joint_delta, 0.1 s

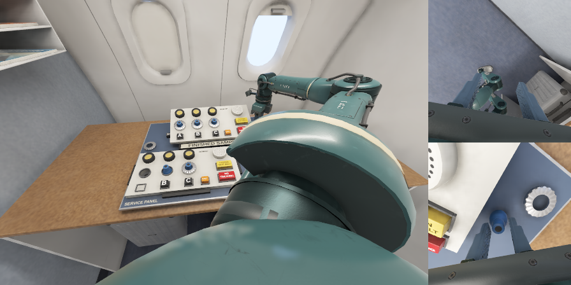R joints 82 107 -94 77 -86 80 -25, 227 -697 64, -1 -1 -100, -8 -100 1, 32. L joints 89 110 -70 130 -77 105 88, 239 438 196, 0 0 -100, 92 -40 0, 60. Torso joints 361. Base. Head -57 42. Camera 76 -70 476, 41 -62 -67, -83 -55 0

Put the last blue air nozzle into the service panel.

R497497491499504487500500 B500500500
